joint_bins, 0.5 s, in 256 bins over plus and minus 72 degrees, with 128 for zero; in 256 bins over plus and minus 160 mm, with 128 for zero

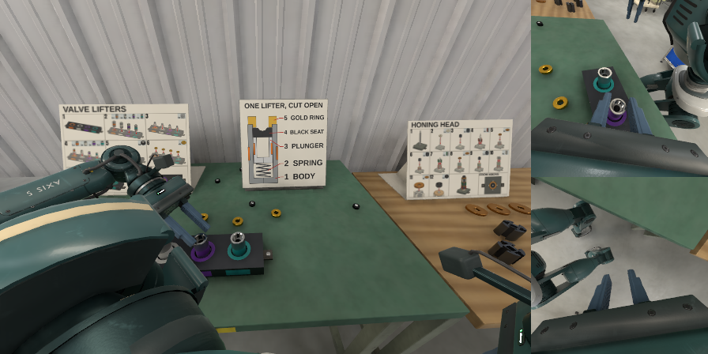R joints 96 37 -81 133 -78 95 17, 289 -100 66, 0 1 -100, 99 -17 0, 30. L joints 98 136 -94 133 -39 83 -79, 183 327 86, 21 -80 -57, -97 -26 0, 30. Torso joints 284. Base. Head 42 33. Camera 96 59 382, 62 56 -55, 67 -74 0

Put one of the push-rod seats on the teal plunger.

128 128 128 128 128 128 128 69 126 103 143 108 121 132 142 97 129 128 128 128 128 128
